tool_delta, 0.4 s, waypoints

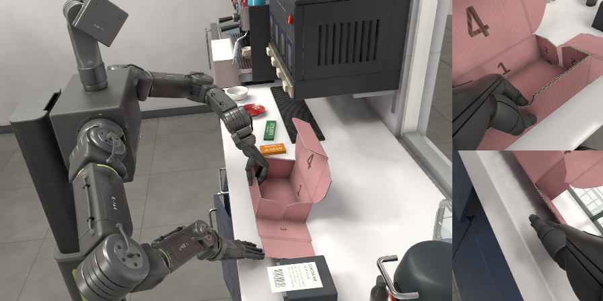R -53 848 810, 2 100 2, 82 -3 57, 24, tips 47 87 63, 22 120 81, 3 126 89, -14 119 85, -34 105 70. L 19 763 1066, -31 88 -35, -95 -30 9, 0, tips 11 -34 103, 14 -45 104, 3 -44 105, -11 -42 103, -24 -43 92. Base. Camera 1725, -4 51 86, 100 8 0

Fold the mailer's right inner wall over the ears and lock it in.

R478512493499500487501t500500500i501501499m500502497r500502497l500500500 L491501527519497507500t499478489i503514493m501504498r502504498l500500500 B500500500
